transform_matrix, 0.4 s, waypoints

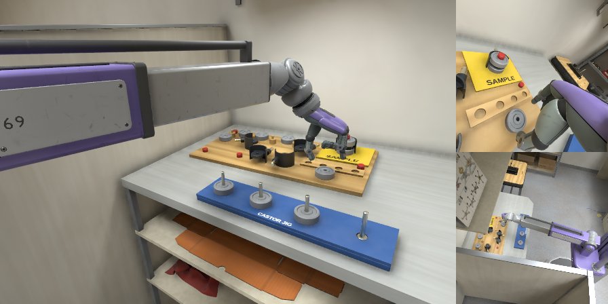R 821 -234 75, 0 0 -100, 49 -87 0, 37, tips 15 9 122, 15 86 123, 6 36 87, -9 31 78, -18 32 70. Base. Camera 167 -401 365, 74 55 -39, 57 -82 -7
matrix: 0.871 0.491 -0.003 0.821 0.491 -0.871 0.003 -0.234 -0.001 -0.004 -1.000 0.075; gripper: 0.037; thumb: 0.015 0.009 0.122; index: 0.015 0.086 0.123; middle: 0.006 0.036 0.087; ring: -0.009 0.031 0.078; little: -0.018 0.032 0.070
base: 0.000 0.000 0.000

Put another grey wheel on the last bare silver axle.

matrix: 0.879 0.477 -0.002 0.823 0.477 -0.879 0.002 -0.233 -0.001 -0.003 -1.000 0.038; index: 0.015 0.085 0.123
